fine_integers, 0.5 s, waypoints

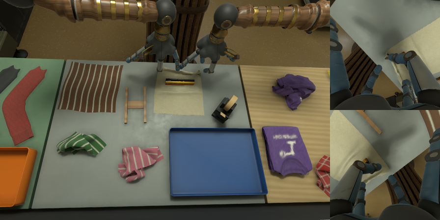R 358 -104 85, 1 -4 -100, -100 -3 -1, 36, tips 0 -28 179, 145 0 159, 0 28 179, -95 -18 185. L 357 124 87, -1 1 -100, 98 18 -1, 34, tips 0 27 179, 146 0 158, 0 -27 179, -116 -10 178. Base. Camera 890 -125 800, -37 7 -93, 1 100 7
35844,-10409,8535,22398,-21772,521,3602,0,-2779,17875,14473,5,15879,4,2783,17859,-9500,-1826,18502,35729,12368,8666,-20022,-24024,-68,3423,0,2695,17882,14587,-7,15763,-28,-2688,17920,-11550,-1031,17827,0,0,0

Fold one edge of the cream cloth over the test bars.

34881,-9346,8715,24104,-20286,29,3568,0,-2773,17837,14723,5,15698,4,2809,17860,-16835,807,12843,36036,11149,8500,-20246,-23969,-124,3429,0,2631,17916,14648,-7,15697,40,-2700,17942,-15720,615,14276,6,-2,-2
